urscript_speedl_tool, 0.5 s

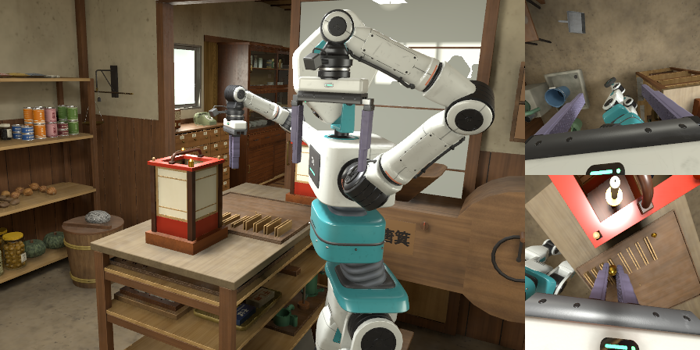R -96 338 1662, 0 100 0, -38 0 93, 17. L 139 173 915, 0 100 0, -88 0 47, 128. Base. Camera 604, 1 22 98, 100 -3 0

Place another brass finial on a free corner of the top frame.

speedl(in_tool([0.083, -0.043, -0.144, 0.01, 0.00, 0.44]), a=5) # right
rq_move(255) # right
speedl(in_tool([0.000, 0.000, 0.000, 0.00, 0.00, 0.00]), a=5) # left
rq_move(0) # left
set_base([0.000, 0.000, 0.000])
